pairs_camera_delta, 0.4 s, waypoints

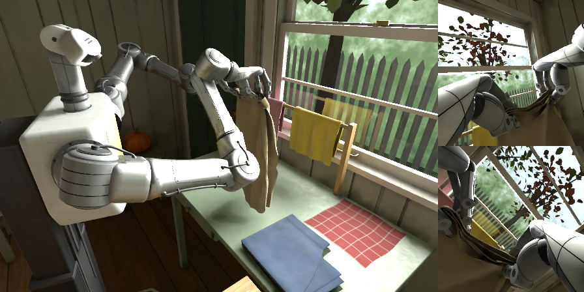R 154 -177 943, 52 73 43, 73 -65 20, 1, tips 16 32 134, 24 48 134, 6 50 135, -11 52 131. L 89 -210 1035, 66 74 -10, -74 67 11, 1, tips 16 -38 135, 26 -54 136, 7 -55 137, -11 -51 132. Base. Camera 1598, -2 -89 -46

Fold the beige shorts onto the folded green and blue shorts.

R: position x=+15 y=+6 z=-13 rotation rx=+0.9 ry=+0.6 rz=-0.3 grip=-1 thumb thumb_x=+5 thumb_y=+39 thumb_z=-18 index index_x=-6 index_y=-19 index_z=-11 middle middle_x=-2 middle_y=-12 middle_z=-7 ring ring_x=+0 ring_y=+1 ring_z=+0 | L: position x=+13 y=+5 z=-11 rotation rx=+0.2 ry=-0.2 rz=-0.2 grip=-1 thumb thumb_x=+6 thumb_y=-45 thumb_z=-23 index index_x=-9 index_y=+24 index_z=-13 middle middle_x=-1 middle_y=+16 middle_z=-9 ring ring_x=+0 ring_y=+0 ring_z=+0 | base forward=+0 left=+0 turn_left=+0.0
